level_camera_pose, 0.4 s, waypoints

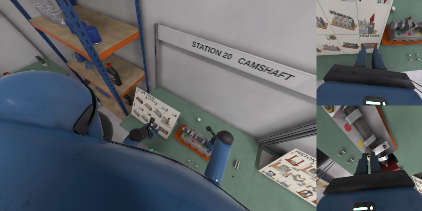R 354 790 147, 0 100 0, 87 0 49, 13. L -9 727 253, 48 76 44, 67 0 -74, 21. Base. Camera 936, 0 85 52, 100 0 0
R588698287500600500587500549013 L498682313548576544567500426021 B500500500

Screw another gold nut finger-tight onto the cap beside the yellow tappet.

R588698287500600500590500543023
